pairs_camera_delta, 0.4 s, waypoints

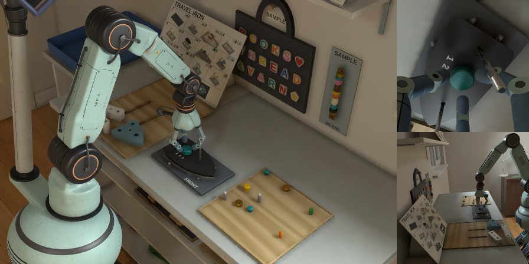R -40 41 1854, 0 78 62, 75 -41 52, 39, tips 0 -27 146, 24 14 147, -24 13 146. Base. Camera 1261, 0 -78 -62

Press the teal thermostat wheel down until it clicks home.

position x=+0 y=-1 z=-1 rotation rx=+0.0 ry=+0.0 rz=+0.0 grip=-6 thumb thumb_x=+0 thumb_y=+4 thumb_z=+1 index index_x=-5 index_y=-3 index_z=+0 middle middle_x=+5 middle_y=-2 middle_z=+1
